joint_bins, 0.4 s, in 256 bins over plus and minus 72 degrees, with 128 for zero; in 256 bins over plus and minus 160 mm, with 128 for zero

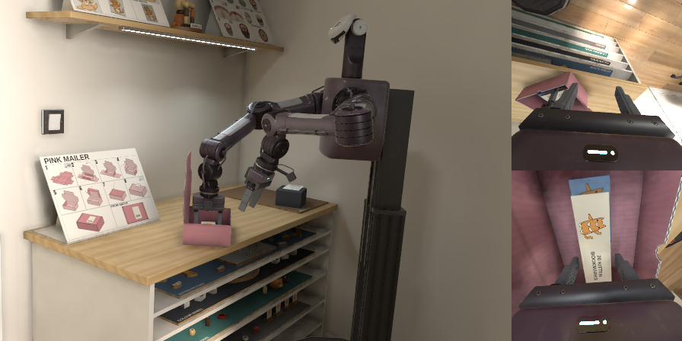R joints 78 -9 -114 47 -66 6 58, 524 44 34, 0 0 -100, -100 -3 0, 67. L joints 59 79 -70 135 -70 -24 116, 391 252 180, 34 -8 -94, 40 92 6, 70. Torso joints 771. Base. Camera 423 1802 569, -3 -98 -18, -100 2 7

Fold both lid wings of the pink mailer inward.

128 129 128 129 128 128 128 156 128 128 128 128 128 128 128 163 128 128 128 128
